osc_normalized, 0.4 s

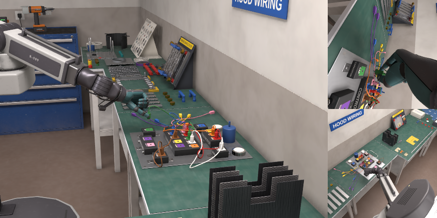R 632 -218 97, 68 -35 -64, 46 89 1, 0, tips 14 37 122, 16 60 122, 7 33 70, -8 28 64, -17 31 56. Base. Camera 452 -1829 678, 15 93 -33, 99 -15 0

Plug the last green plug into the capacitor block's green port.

[-0.051, -0.037, -0.091, -0.005, 0.000, 0.006, 1.00, 0.003, -0.006, 0.006, 0.000, 0.000, 0.000, 0.000, 0.000, 0.000, 0.000, 0.000, 0.000, 0.000, 0.000, 0.000, 0.000, 0.000, 0.000]
